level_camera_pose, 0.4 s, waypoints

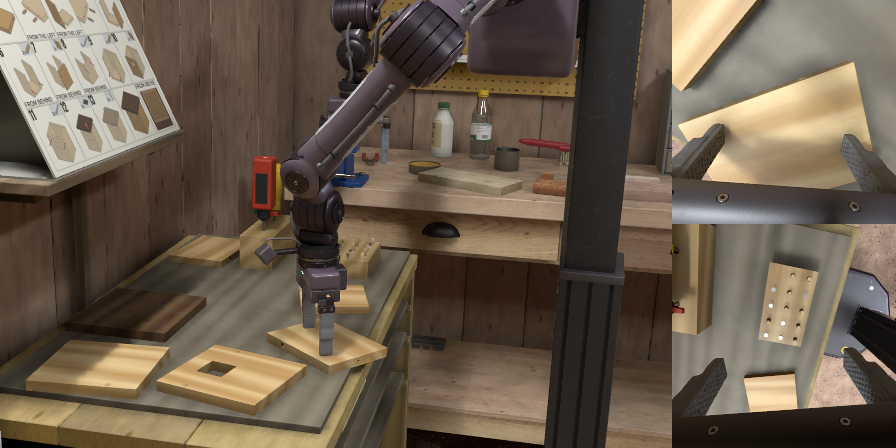R 44 346 1818, 0 100 0, 100 0 6, 110. L -17 555 1384, 1 100 0, -25 0 97, 109. Base. Camera 595, 1 26 97, 100 -2 0
R511586704500600500600500506110 L496639596501600500475500597109 B500500500

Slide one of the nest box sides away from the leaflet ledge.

R511587704500600500600500506110 L503641594503600501505499600110
